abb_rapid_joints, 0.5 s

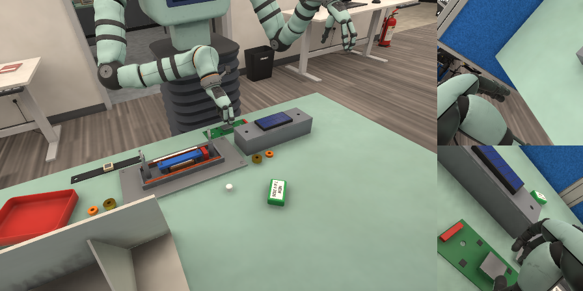R joints 29 24 -59 109 34 -104 102, 388 -46 881, 0 1 -100, 100 1 0, 24, tips 13 14 91, 14 65 91, 5 37 62. L joints 17 17 18 128 74 -139 53, 414 329 1054, 0 0 -100, -100 0 0, 81, tips 13 10 103, 18 -89 104, 3 -90 105. Torso joints 359. Base. Camera 1010 -301 1293, -75 27 -60, 40 91 -9
T_ROB_R: MoveAbsJ [29.1,24.1,-58.9,109.2,33.8,-103.6,101.8], vmax, fine, tool0;
T_ROB_R: g_MoveTo 24.1;
T_ROB_R: Set_thumb [13.4,13.8,90.6];
T_ROB_R: Set_index [13.7,64.5,91.4];
T_ROB_R: Set_middle [5.2,36.6,62.3];
T_ROB_L: MoveAbsJ [17.0,17.1,18.2,127.5,74.2,-139.3,53.4], vmax, fine, tool0;
T_ROB_L: g_MoveTo 80.6;
T_ROB_L: Set_thumb [12.7,10.3,103.3];
T_ROB_L: Set_index [17.8,-89.0,104.3];
T_ROB_L: Set_middle [3.4,-89.5,105.2];
Set_torso [358.7];
Set_base [0.0,0.0,0.0];

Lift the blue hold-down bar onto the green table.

T_ROB_R: g_MoveTo 80.6;
T_ROB_R: Set_thumb [13.9,-9.7,103.7];
T_ROB_R: Set_index [17.7,86.9,104.9];
T_ROB_R: Set_middle [3.8,86.6,105.9];
Set_base [0.0,0.2,0.0];
